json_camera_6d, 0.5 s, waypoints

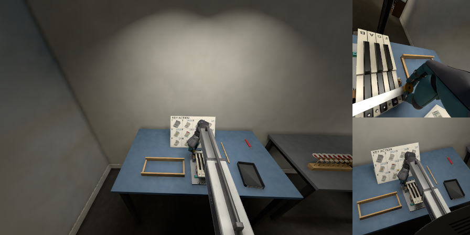R 142 269 963, 5 80 60, -77 42 -48, 19, tips 15 29 122, 23 64 123, 6 62 123, -8 28 64, -17 31 57. Base. Camera 872, 0 -83 -56
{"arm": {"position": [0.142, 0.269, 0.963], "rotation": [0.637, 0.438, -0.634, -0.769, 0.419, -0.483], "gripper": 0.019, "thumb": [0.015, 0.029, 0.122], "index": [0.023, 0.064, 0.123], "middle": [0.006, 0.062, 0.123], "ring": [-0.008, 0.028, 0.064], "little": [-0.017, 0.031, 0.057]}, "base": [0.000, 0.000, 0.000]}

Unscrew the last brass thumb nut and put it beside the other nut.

{"arm": {"position": [0.143, 0.269, 0.963], "rotation": [0.827, 0.318, -0.465, -0.562, 0.519, -0.644], "gripper": 0.004, "thumb": [0.014, 0.045, 0.116], "index": [0.022, 0.053, 0.120], "middle": [0.006, 0.053, 0.119], "ring": [-0.008, 0.029, 0.064], "little": [-0.017, 0.031, 0.057]}, "base": [0.000, 0.000, 0.000]}
